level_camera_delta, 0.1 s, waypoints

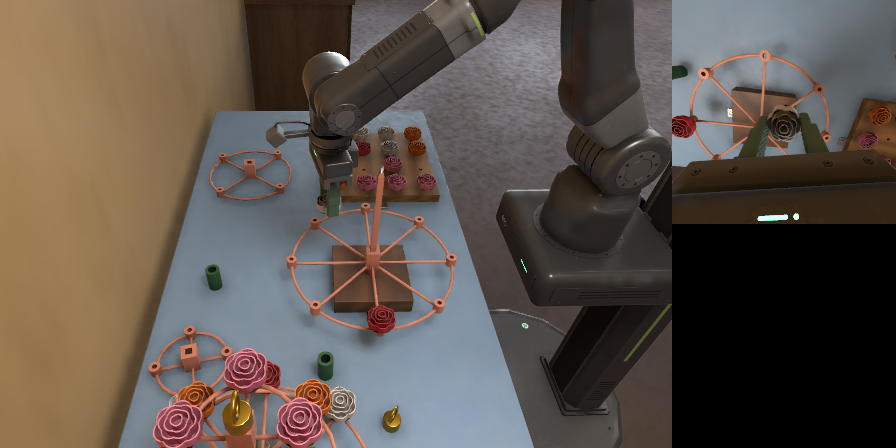R 0 551 655, 0 100 1, -26 0 97, 39. Base. Camera 727, 1 68 73, 100 -2 0

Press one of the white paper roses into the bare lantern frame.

R482491400499500500499 B500500500
